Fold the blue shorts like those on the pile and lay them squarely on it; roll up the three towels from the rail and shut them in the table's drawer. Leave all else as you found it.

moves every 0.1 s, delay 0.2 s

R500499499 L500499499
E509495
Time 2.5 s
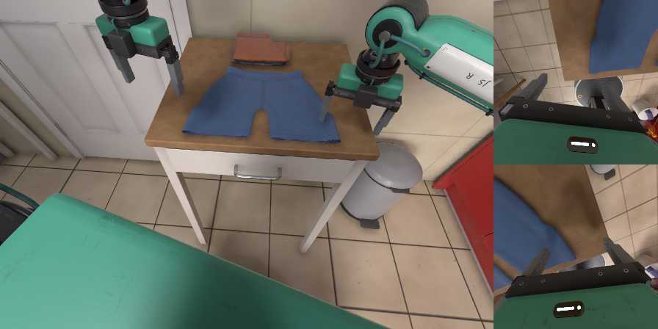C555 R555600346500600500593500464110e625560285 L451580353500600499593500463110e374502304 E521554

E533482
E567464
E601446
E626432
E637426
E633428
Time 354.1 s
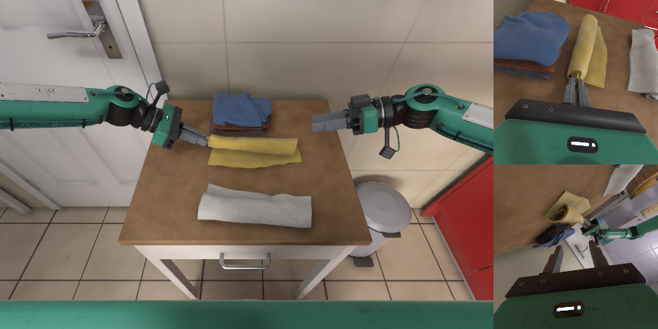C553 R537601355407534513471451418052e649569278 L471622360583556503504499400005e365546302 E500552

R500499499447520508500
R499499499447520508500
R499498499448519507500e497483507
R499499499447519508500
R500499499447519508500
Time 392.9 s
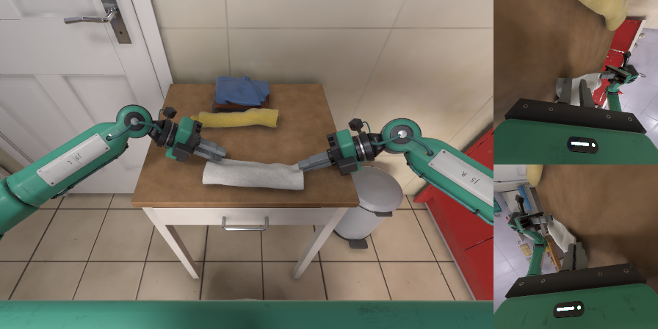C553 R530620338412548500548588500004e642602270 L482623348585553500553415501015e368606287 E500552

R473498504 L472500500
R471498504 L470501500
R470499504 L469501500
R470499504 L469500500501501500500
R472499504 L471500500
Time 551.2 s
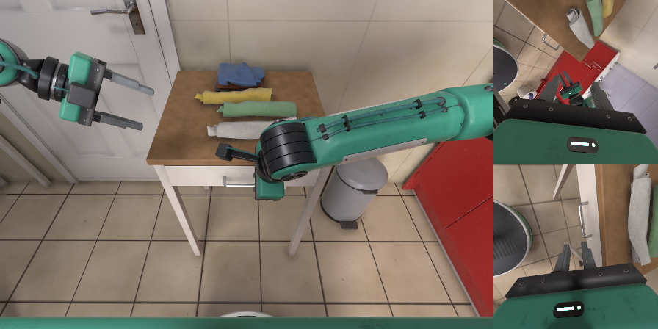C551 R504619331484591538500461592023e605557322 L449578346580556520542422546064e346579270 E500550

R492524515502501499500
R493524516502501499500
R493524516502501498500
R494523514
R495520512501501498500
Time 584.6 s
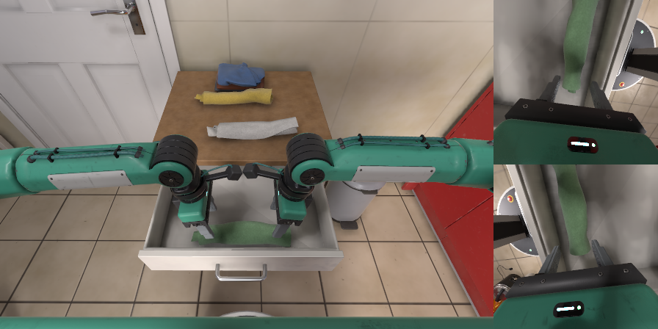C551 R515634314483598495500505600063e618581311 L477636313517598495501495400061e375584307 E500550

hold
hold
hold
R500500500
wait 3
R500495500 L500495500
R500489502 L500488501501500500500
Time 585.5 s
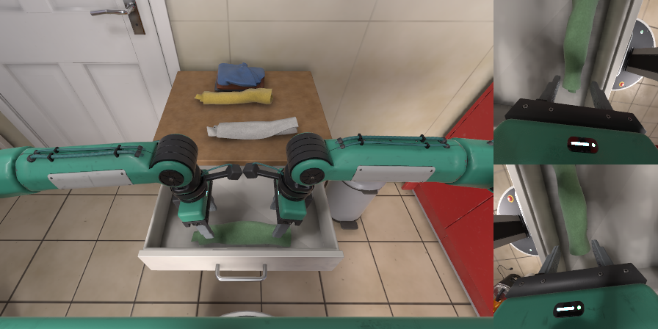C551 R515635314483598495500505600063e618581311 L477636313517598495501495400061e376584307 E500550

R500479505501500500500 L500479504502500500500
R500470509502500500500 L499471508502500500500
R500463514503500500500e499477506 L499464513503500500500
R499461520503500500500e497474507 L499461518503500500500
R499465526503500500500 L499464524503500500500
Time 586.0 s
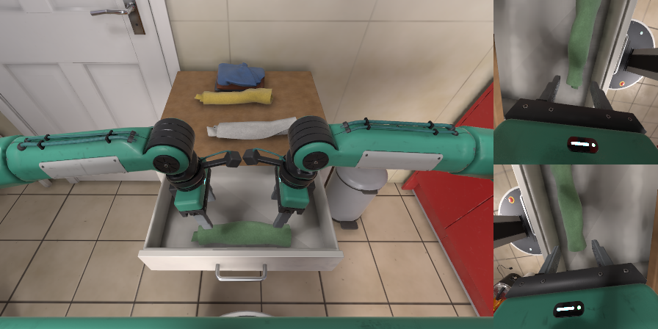C551 R515625317483598497500503600063e618577313 L477626316517598497501497400061e376580308 E500550

R499471531503500500500 L498471530503500500500
R500476538503500500500 L498476538e505484506
R499479545503500500500 L499479544502500500500e506485507
R499483549 L499483548503500500500
R499486551502500500500 L498485551503500500500
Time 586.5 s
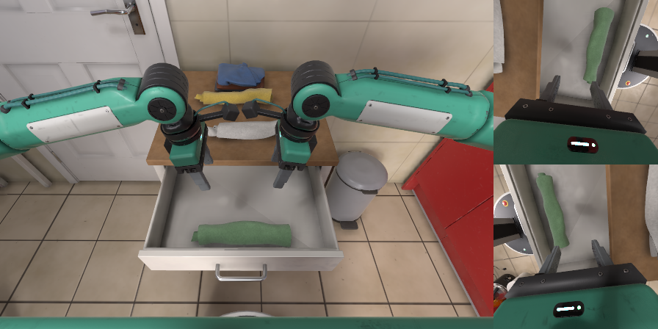C551 R515609334483598502500498600063e616566316 L476610332518598502500501400061e377570311 E500550

R499490550503500500500 L498489551503500500500
R498492549504500500500 L498491550504500500500
R498494549504500500500 L498494548
R498495550e481493510 L498494549503500500500e517494511
R498496550503500500500 L499495550504500500500e518494511
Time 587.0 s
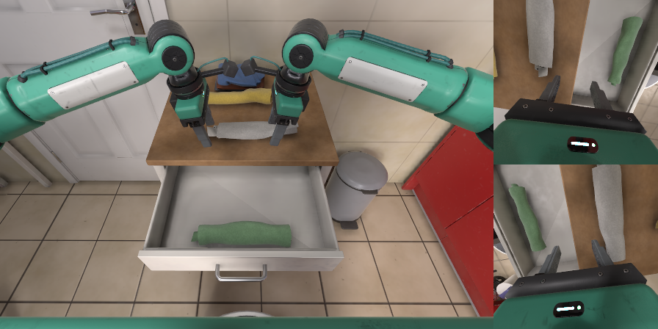C551 R513603363483598506500494600063e607563321 L475604361517598506500506400061e384566316 E500550

R499496549504500500500 L499495550504499500500e521495512
R499497549504500500500 L499496549503499500500e523497512
R498498550503501500500 L498497549503500500500e523497511
R498499550503501500500 L498498550504500500500e526495512
R498501549503500500500 L498500549504500500500
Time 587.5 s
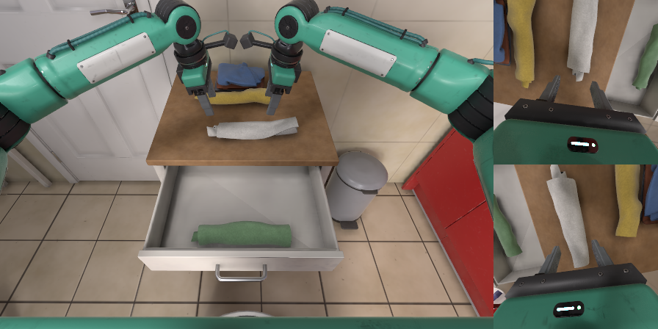C551 R512602386483598510499490600063e598560325 L474603385517598510500510400061e392563321 E500550

R498502549504500500500 L499501548
R499504546 L499503546503500500500
R499504539503500500500 L500503540503499500500
R499504531 L500503531503499500500
R499503521 L500502521
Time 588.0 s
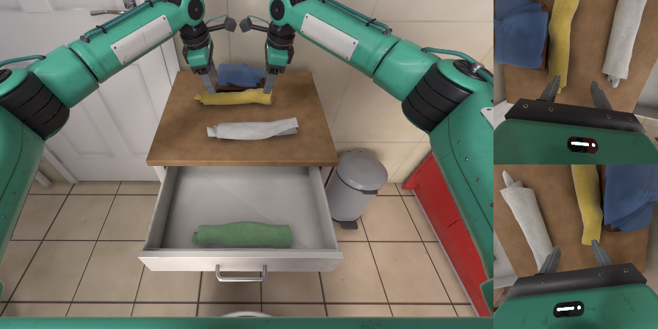C551 R511603412482598513500487599063e580559330 L473604409518597513500514401061e407561327 E500550

R500502512 L499501512502500501500
R500500505 L500500505
L501499501
hold
R500500498501500500500
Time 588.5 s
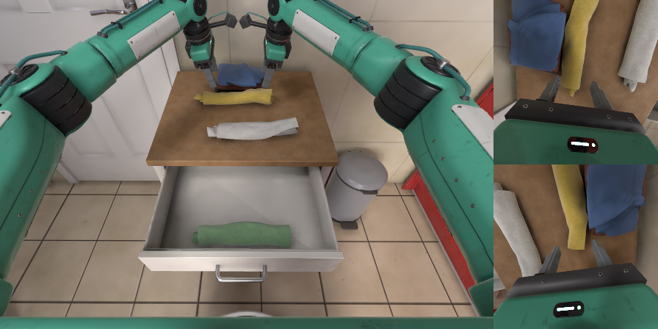C551 R511604420482597514499485599063e568558331 L473605418517597515500516401061e416561329 E500550

hold
hold
R500500499500500500493 L499500499
R500503499 L497502499
R500507499501500500500 L495506500
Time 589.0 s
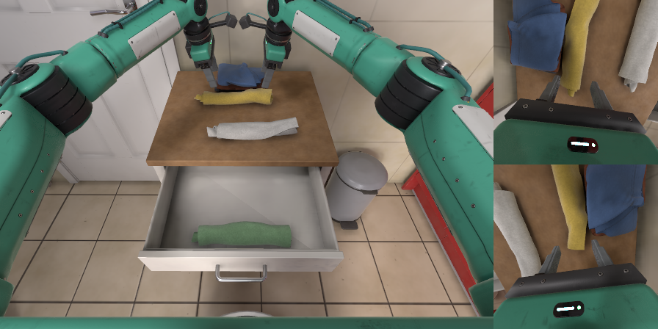C551 R511604420482597515500485599061e569559331 L473605418517597516500516401061e416561329 E500550

R500510499 L493510500501500500500
R500513499501500500500 L492513500
R500515500502500500500 L492514501502500500500
R500516500 L493514502
R500516500 L494515501
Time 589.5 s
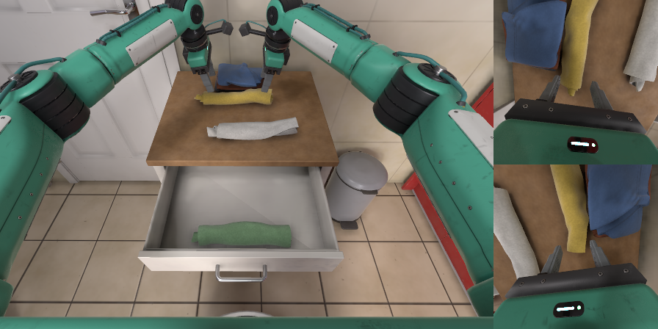C551 R511611421482597517500483598056e569562331 L469611419517597517500517402061e414564328 E500550

R500516500501500500500 L496516502501500500500
R500515501 L497516502e504507500
R500516501 L498516502e506504501
R500515502 L499515502e508506501
R500514502 L499514502
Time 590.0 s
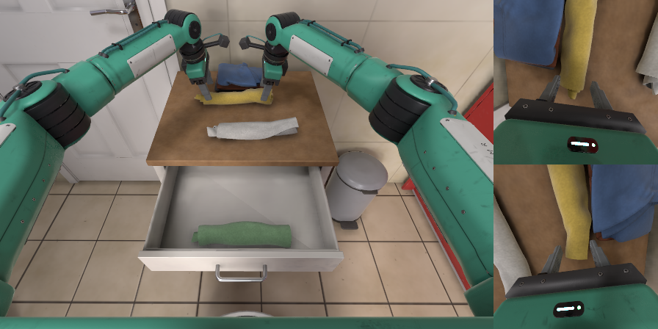C551 R511618422482597518499482598056e569566331 L467619420517597518500519402061e413567328 E500550

R500511501 L499513502501500500500
R501508500501500500500e494500500 L499509501
R500504499e494501500 L500505500
R501500499e493502500
Re493501500
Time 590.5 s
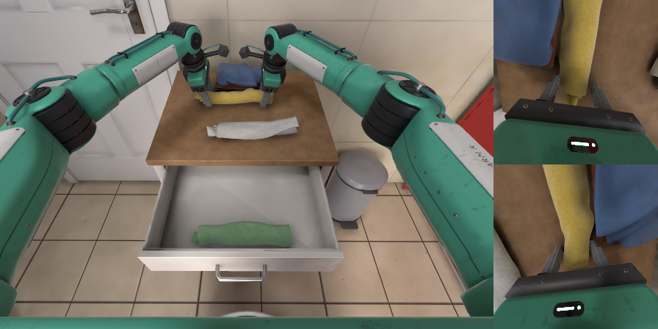C551 R510625423483597519499481598056e566568331 L466626422517597519500519402061e414570328 E500550

hold
hold
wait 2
R501498498
hold
hold
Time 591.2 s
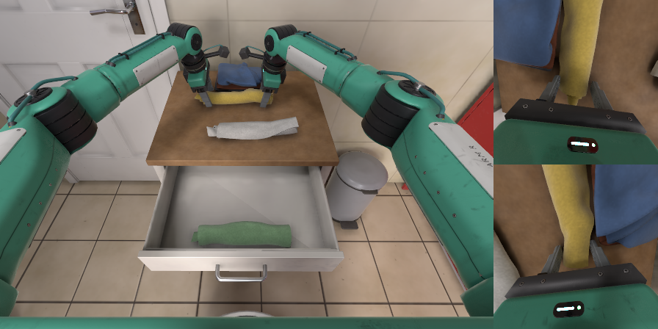C551 R510625423482597519499481598056e566568331 L466626422517597519500519402061e414570328 E500550

hold
R500498498500500500490 L501499498500500500460
R500499497500500500490
R500499497500500500490
R501499498500500500490
R501499499500500500490
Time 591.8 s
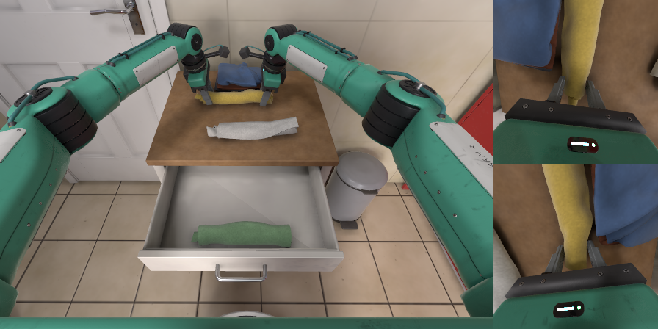C551 R510625423483597519499481598046e567568331 L467626422517597519500519402023e415570328 E500550

R500499499500500500490
R500499498500500500490
R501499498500500500492 L500500499
R501500498
hold
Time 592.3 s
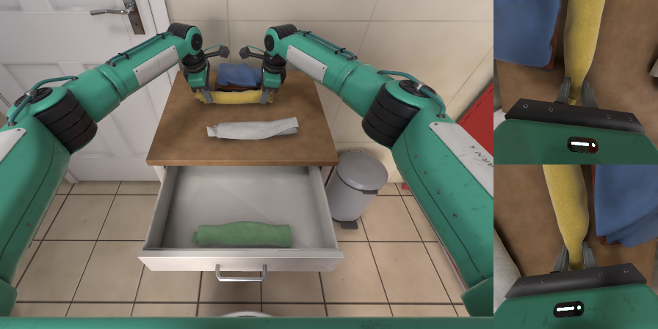C551 R510625423483597518499481598020e566568331 L467626422517597519500519402022e415570328 E500550

L500500498
R500500498
R500501497 L500501498
L500501497
R501501498 L500501497
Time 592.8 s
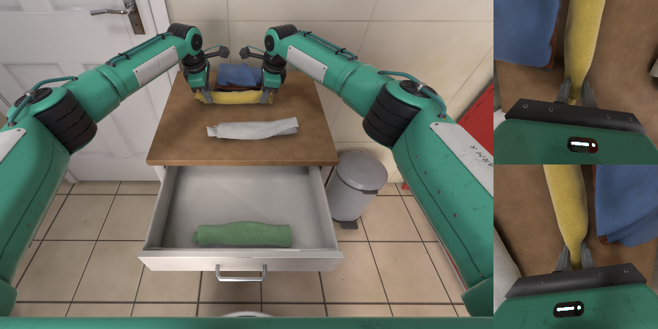C551 R510625423482597519499481598020e567569331 L467626422517597519500519402022e414571328 E500550

R501501498
hold
hold
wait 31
R501498496 L500499497
R501496494 L500497494
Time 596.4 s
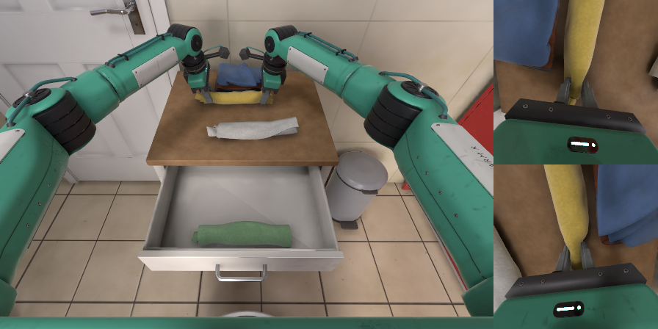C551 R510625423482597519499481598020e567569331 L467626421517597519500520402022e414571328 E500550

R501491490 L500491489
R501484486 L501485485
R502476481 L501478482499500500500
R502472479499500500500 L502473479
R502470478498500500500 L502470477498500499500
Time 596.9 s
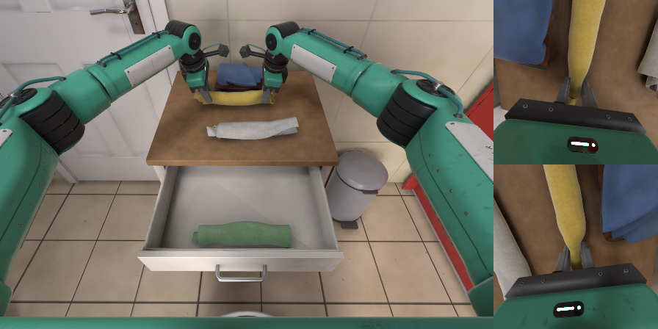C551 R511620417483597519500481598019e576567330 L467621416517597519500519402022e408569326 E500550

R502471477498500500500 L503471476
R502477475498500500500 L502478475497500500500e489489497
R503483473497500500500 L503484473
R503489470497500500500e518496495 L503489470497500500500
R502492468497500500500e519498494 L503492468497500500500
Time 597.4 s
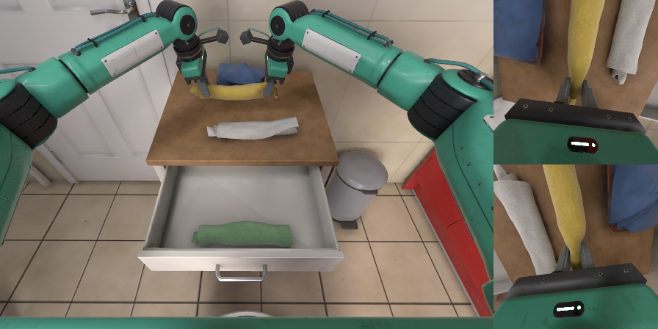C551 R512607405483597516500484599019e586562328 L468608404517597516500516401022e399564324 E500550

R502494466497500500500e520499493 L503494465497500500500
R503495464497500500500 L502496464497500500500
R503495463497500500500 L502496463497500500500
R502496463497500500500 L503497462497500500500
R502497463497499500500 L503498462497500500500
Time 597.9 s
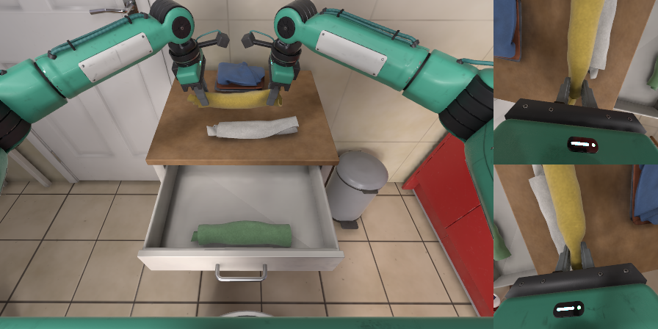C551 R514604388483598512500488599019e598561325 L469605386517598512501512401022e390564320 E500550

R503499464497499500500 L503500464496500500500
R503501464497500501500e515502493 L502501464496500500500e489503493
R502503463497500500500e514502493 L503503463497501500500e489502493
R502504462497500500500e513503493 L502504462497500500500e489502493
R503506462496500500500 L503506462496500500500
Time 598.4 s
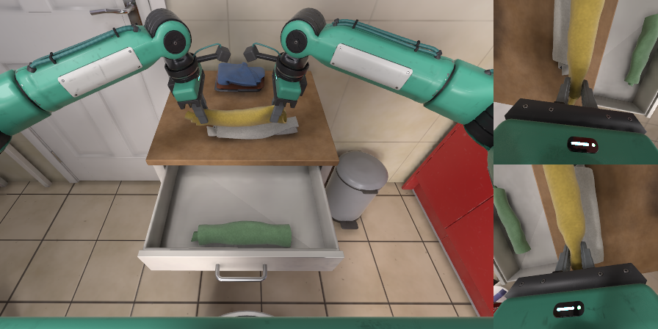C551 R515604369483598507500493600019e606562321 L471606368517598507500507400022e383566316 E500550

R503507464496500500500 L502508464
R502508466497500500500 L502509466497500500500
R502509467497500500500 L502510467496500500500
R502510470497500500500 L502510470496500500500
R502513472496500500500 L502514472497500500500
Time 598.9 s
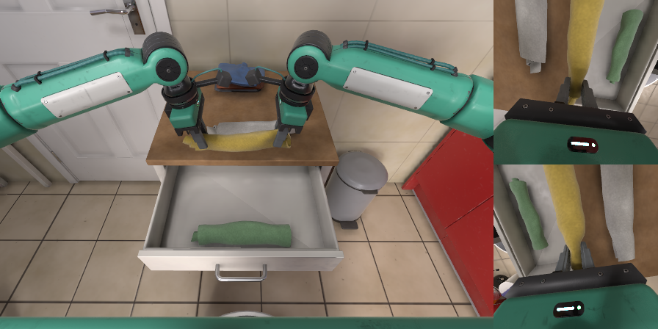C551 R516608352483598503500497600019e612564318 L472609351517598503501503400022e379568313 E500550

R502517474496500500500 L502518474496500500500
R502524475496500500500e505511495 L502524475496500500500
R502528477496499500500 L502528477496500500500
R501531480496499500500 L501531480496500500500
R501533483496500500500 L501532484496500500500
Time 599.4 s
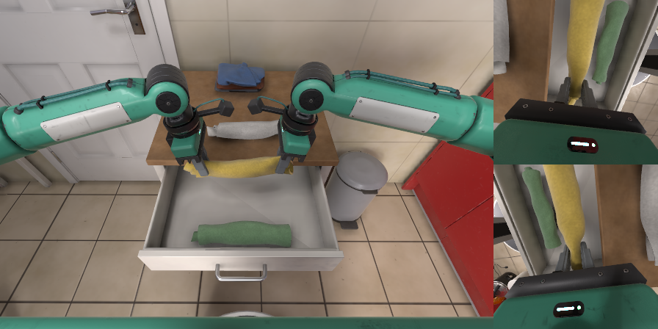C551 R517619338483598496500504600019e617571314 L473621336517598496501496400022e376575310 E500550

R501532488496500500500 L501532489496500500500e499514496
R501532492496500500500 L501532492496500500500
R500531495497500500500 L500531495497500500500
R500531496498500500500 L500531496498501500500
R500527497498500500500 L500527498498500500500
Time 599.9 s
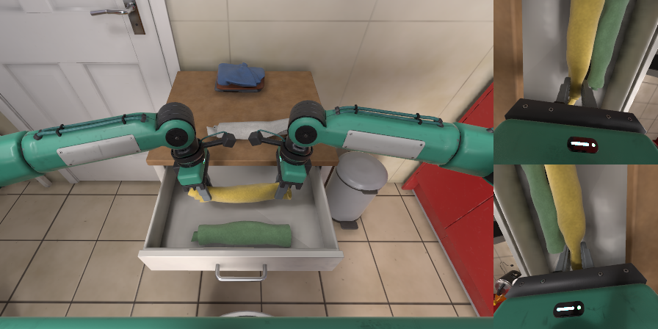C551 R518637332483598489500511599019e617580312 L474638331517598489501489401022e376583307 E500550

R501522497 L500522498498500500500
R500515498499500500500 L500515499
R500508499 L500509499
R500504499
hold
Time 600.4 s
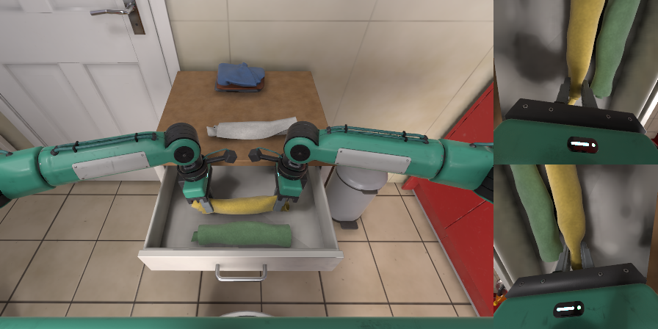C551 R518647331483598486500514599019e616586311 L474649330517598487500486401022e377588306 E500550

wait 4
R500499500
hold
hold
hold
R500500499 L500500499
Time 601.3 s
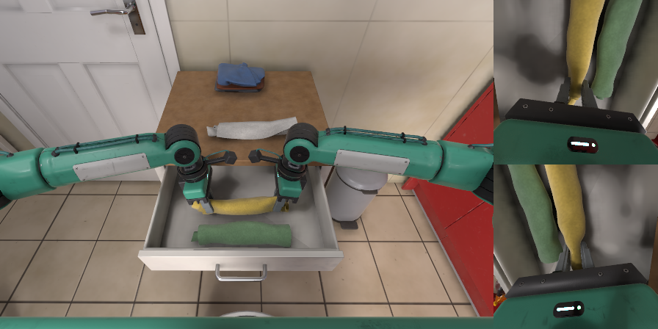C551 R518648332483598486500514599019e616586311 L474649330517598487500486401022e377588306 E500550

R500502499 L500502499
R500504499 L500504499
R500505499 L500505498
R500505499 L500505498
R500505499e499500501 L500505500
R500505500 L500504501
